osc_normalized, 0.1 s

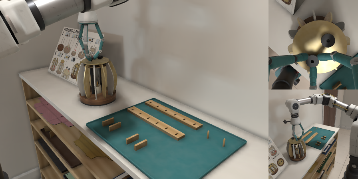R 491 149 207, 0 1 -100, 31 -95 -1, 20, tips 0 -18 198, 13 8 199, -14 8 199. Base. Camera 59 -778 478, 54 75 -39, 81 -58 -1

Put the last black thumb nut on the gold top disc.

[0.000, 0.000, 0.000, -0.002, 0.001, -0.342, 0.94, 0.000, 0.000, 0.000, 0.000, 0.000, 0.000, 0.000, 0.000, 0.000, 0.000, 0.000, 0.000]
